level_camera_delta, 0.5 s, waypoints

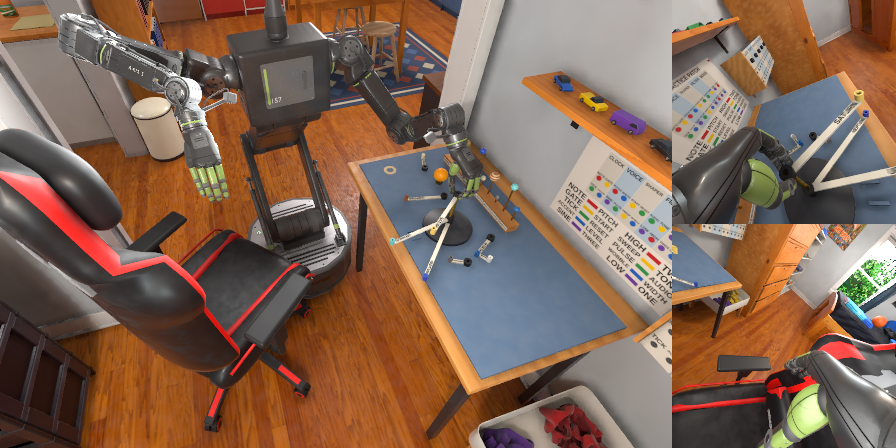R -305 616 711, 0 100 0, 39 0 -92, 96, tips 15 -12 123, 21 106 124, 4 106 125, -13 107 122, -28 104 102. L 359 741 798, -7 99 -12, -64 5 77, 15, tips 15 -32 124, 23 -61 125, 5 -62 125, -10 -43 56, -22 -42 51. Base. Camera 1604, 0 74 67, 100 1 0

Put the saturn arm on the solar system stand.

R500500500t500500500 L501556501487501515485t501478492i498510496m500511496r500500500l500500500 B500500500
